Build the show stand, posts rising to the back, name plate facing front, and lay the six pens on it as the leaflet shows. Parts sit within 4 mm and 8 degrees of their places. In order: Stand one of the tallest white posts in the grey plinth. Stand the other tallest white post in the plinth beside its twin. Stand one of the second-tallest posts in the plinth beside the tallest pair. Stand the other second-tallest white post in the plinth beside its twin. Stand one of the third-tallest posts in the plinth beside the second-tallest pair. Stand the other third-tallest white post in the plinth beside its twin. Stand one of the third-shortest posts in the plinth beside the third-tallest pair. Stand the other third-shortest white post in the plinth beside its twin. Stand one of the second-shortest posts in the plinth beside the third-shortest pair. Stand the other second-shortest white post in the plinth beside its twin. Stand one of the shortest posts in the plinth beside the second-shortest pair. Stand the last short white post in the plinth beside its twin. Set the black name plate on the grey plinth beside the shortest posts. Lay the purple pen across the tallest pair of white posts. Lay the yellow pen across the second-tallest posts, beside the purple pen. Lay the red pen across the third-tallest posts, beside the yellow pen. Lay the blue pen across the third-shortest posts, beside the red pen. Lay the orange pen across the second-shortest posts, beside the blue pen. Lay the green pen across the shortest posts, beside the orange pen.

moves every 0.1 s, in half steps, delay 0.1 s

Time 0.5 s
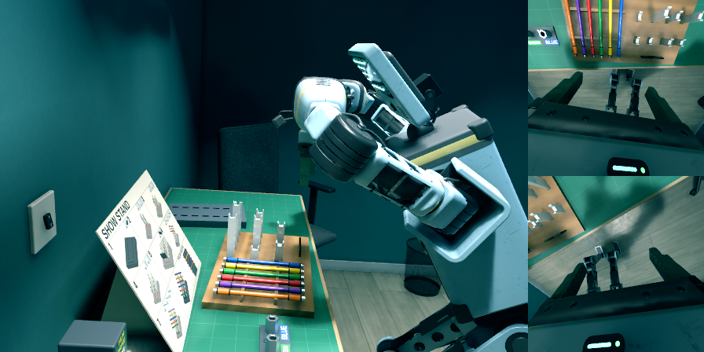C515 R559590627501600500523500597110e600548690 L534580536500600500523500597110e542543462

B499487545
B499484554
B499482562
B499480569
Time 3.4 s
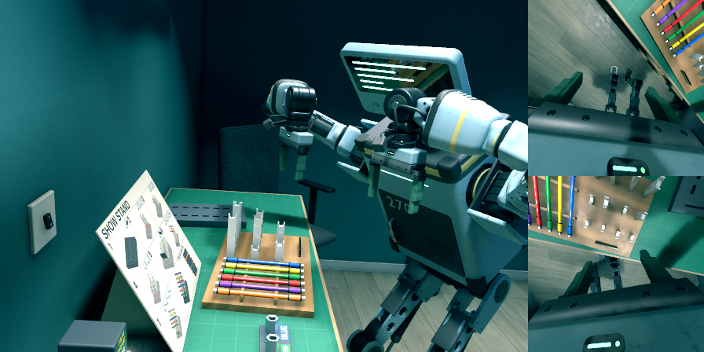C515 R521592583492600501461496592065e516551658 L576579499500600500448500585110e634543451

R420548510496534521469e500520519
R419546509493534520500e499520514
R417544505493532520500e497520511
R418540502492532521500
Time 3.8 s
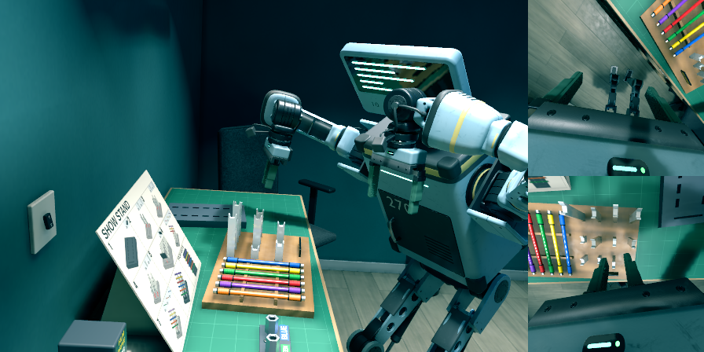C515 R504602585478598502486495599027e515555661 L576579499500600500448500585110e634543451

R420536499492530521500
R433526498493522516500
R450518497496512509500
R473508497498506504500
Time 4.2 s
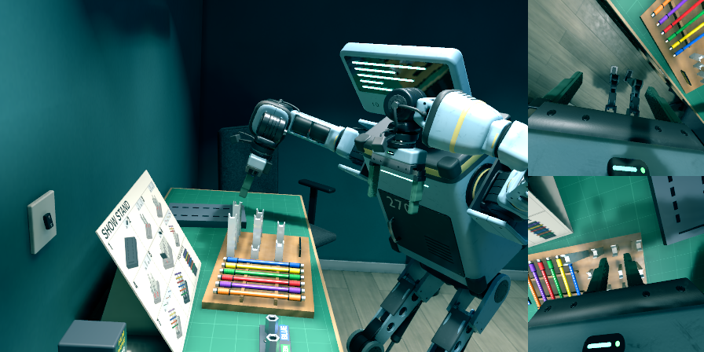C515 R488609585466594502505499600027e514559660 L576579499500600500448500585110e634543451

hold
R499500498
hold
R500504500
